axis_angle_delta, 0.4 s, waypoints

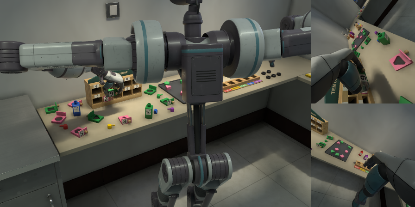R 386 -513 326, -1 0 -100, 97 23 -1, 119, tips 21 -14 152, 30 130 154, 6 130 155. L 494 307 122, 31 12 -94, -38 93 0, 31, tips 21 -24 153, 22 -93 155, 9 -56 78. Camera -1004 349 897, 85 -16 -49, -18 -98 2

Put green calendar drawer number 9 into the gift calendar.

right position: 0.0 0.0 0.0; thumb: 0.0 0.0 0.0; index: 0.0 0.0 0.0; middle: 0.0 0.0 0.0
left position: 0.6 0.5 0.0; rotation: 0.37 -0.86 -0.34 2.9; gripper: 1.6; thumb: 0.2 -2.8 -0.6; index: 0.4 2.8 -0.6; middle: 0.0 0.0 0.0
